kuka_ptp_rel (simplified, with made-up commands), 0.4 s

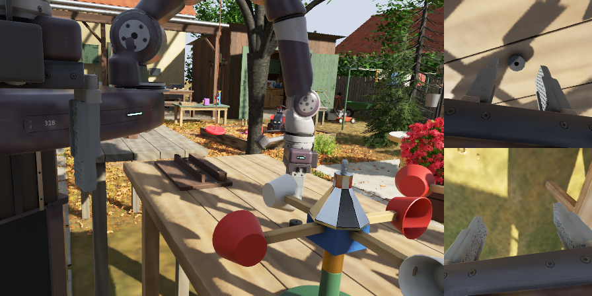R joints 13 1 26 125 0 28 10, 317 -248 262, 0 0 -100, 39 92 0, 94. L joints 30 38 37 90 1 16 -6, 373 367 77, -1 -1 -100, -43 90 -1, 54. Torso joints 848. Base. Camera 569 -396 349, -45 87 -21, 89 46 5

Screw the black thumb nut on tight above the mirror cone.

R: PTP_REL {A1 -0.05, A2 -0.02, A3 -0.01, A4 0.01, A5 -0.02, A6 0.01, A7 0.08}
L: PTP_REL {A1 0.21, A2 0.12, A3 0.08, A4 -0.12, A5 -0.30, A6 -0.20, A7 0.88}
